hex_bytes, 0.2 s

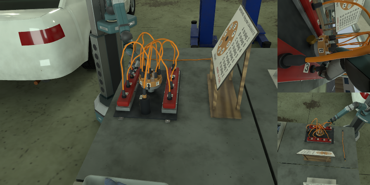R -93 709 1315, -33 78 -54, 75 -13 -65, 2, tips 11 33 124, 16 55 126, 7 45 63. Base. Camera 1660, -4 55 84, 100 7 0

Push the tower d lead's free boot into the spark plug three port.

8187F1821800800800FFF7FD7F680D80080280E800800800800800800
